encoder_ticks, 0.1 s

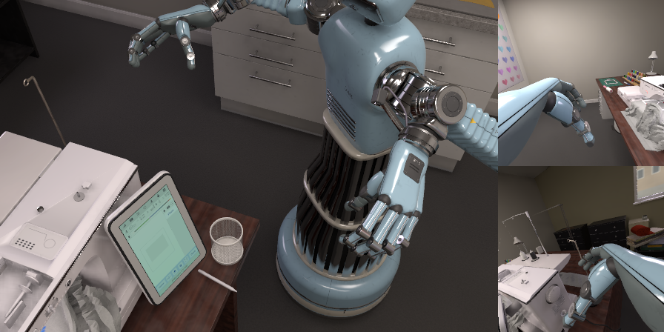R joints 77 70 -30 134 -129 89 -53, 553 -103 1185, 39 71 -58, 87 -49 0, 108, tips 16 23 126, 25 155 127, 7 155 127, -11 156 122, -28 156 103. L joints -42 88 93 125 69 -86 88, 407 468 1221, 52 -22 -83, -56 -82 -13, 63, tips 16 -44 128, 25 -124 127, 6 -123 127, -11 -125 122, -28 -126 106. Torso joints 324. Camera 763 843 1947, -27 -59 -77, -91 41 0
2926,2846,1707,3569,576,3059,1450,108,16,23,126,25,155,127,7,155,127,-11,156,122,-28,156,103,1571,3048,3101,3468,2832,1070,3052,63,16,-44,128,25,-124,127,6,-123,127,-11,-125,122,-28,-126,106,324

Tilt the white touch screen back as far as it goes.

2926,2845,1707,3569,576,3059,1450,108,16,23,126,25,155,127,7,155,127,-11,156,122,-28,156,103,1572,2997,3078,3472,2866,1130,2913,50,16,-55,128,25,-120,127,6,-121,127,-11,-121,122,-28,-124,106,324
